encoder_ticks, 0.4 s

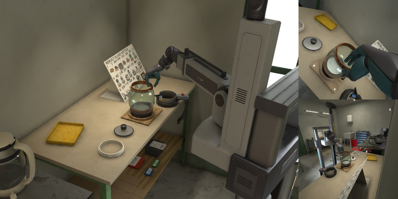R joints 20 92 54 30 -69 -56, 637 -115 221, 0 0 -100, 86 51 0, 20, tips 15 30 122, 24 66 123, 6 64 123, -8 32 78, -18 32 71. Torso joints 705. Base. Camera -489 1177 1041, 58 -66 -47, -74 -67 3
2279,3092,54,2392,1258,1407,20,15,30,122,24,66,123,6,64,123,-8,32,78,-18,32,71,705,0,0,2048

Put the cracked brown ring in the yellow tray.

2280,3080,54,2394,1268,1401,4,15,39,122,24,60,123,6,54,123,-9,32,78,-18,32,71,705,0,0,2048
